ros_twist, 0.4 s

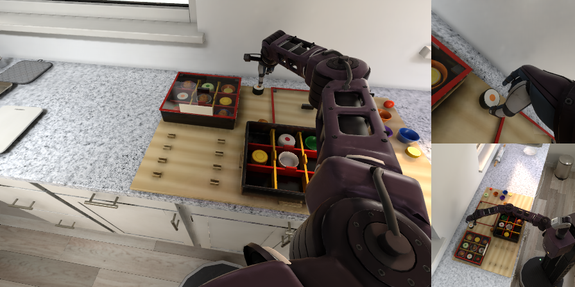R 592 -543 983, 0 0 -100, 77 -64 0, 35, tips 13 7 104, 12 72 105, 6 37 62, -8 34 56, -18 33 50. Base. Camera 115 -43 1421, 53 -32 -79, -52 -85 0

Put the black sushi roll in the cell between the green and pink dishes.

twist: {linear: {x: 0.000, y: -0.003, z: -0.067}, angular: {x: 0.00, y: 0.00, z: 0.00}}
gripper: {position: 0.035}
thumb: {thumb_x: 0.000, thumb_y: 0.000, thumb_z: 0.000}
index: {index_x: 0.000, index_y: 0.000, index_z: 0.000}
middle: {middle_x: 0.000, middle_y: 0.000, middle_z: 0.000}
ring: {ring_x: 0.000, ring_y: 0.000, ring_z: 0.000}
little: {little_x: 0.000, little_y: 0.000, little_z: 0.000}
cmd_vel: {linear: {x: 0.000, y: 0.000}, angular: {z: 0.000}}
